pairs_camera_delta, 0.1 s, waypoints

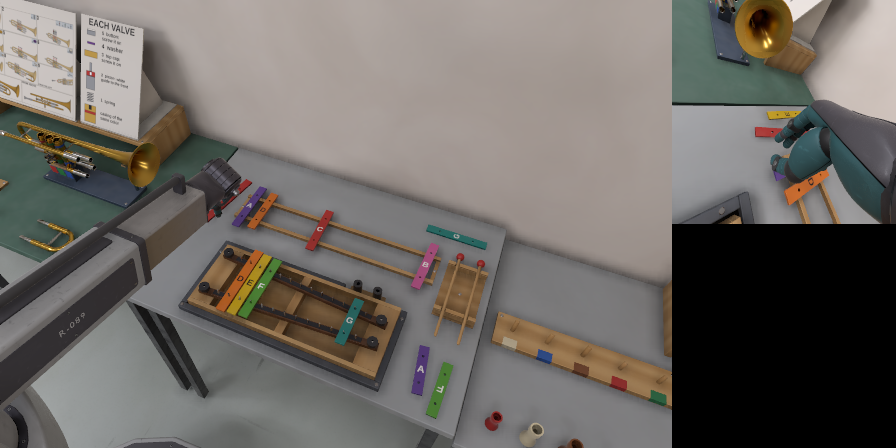R -310 -41 1225, -5 66 75, -36 -71 61, 18, tips 15 31 122, 24 64 123, 7 64 123, -9 32 79, -18 32 70. Base. Camera 1000, 1 -65 -76

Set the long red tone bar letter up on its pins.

position x=-24 y=-34 z=+30 rotation rx=+0.1 ry=-21.7 rz=-23.6 grip=+1 thumb thumb_x=+0 thumb_y=+0 thumb_z=+0 index index_x=+0 index_y=-1 index_z=+0 middle middle_x=+0 middle_y=+0 middle_z=+1 ring ring_x=+0 ring_y=-1 ring_z=-1 little little_x=+0 little_y=+0 little_z=+1 | base forward=+0 left=+0 turn_left=+0.0
